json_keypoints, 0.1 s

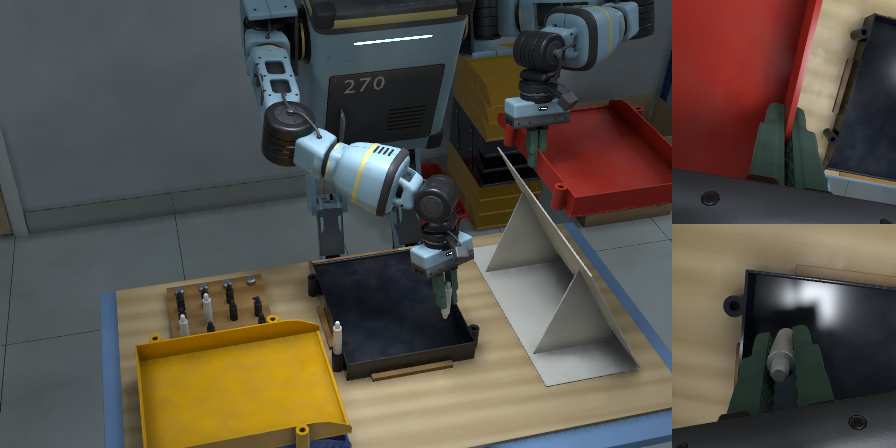R 614 -24 129, 24 9 -97, 33 -94 0, 15. L 498 177 337, 26 0 -97, 0 -100 0, 3. Base. Camera 1759 -515 1240, -77 19 -60, 23 97 0
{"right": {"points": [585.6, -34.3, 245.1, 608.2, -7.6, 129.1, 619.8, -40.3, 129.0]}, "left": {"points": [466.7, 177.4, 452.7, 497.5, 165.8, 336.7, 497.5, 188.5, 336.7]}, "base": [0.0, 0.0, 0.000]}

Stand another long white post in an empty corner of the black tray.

{"right": {"points": [596.0, 7.6, 235.7, 621.4, 28.6, 119.9, 628.7, 10.0, 119.9]}, "left": {"points": [466.0, 176.1, 453.9, 497.0, 167.0, 337.9, 497.0, 187.4, 338.1]}, "base": [0.0, -0.1, 0.000]}
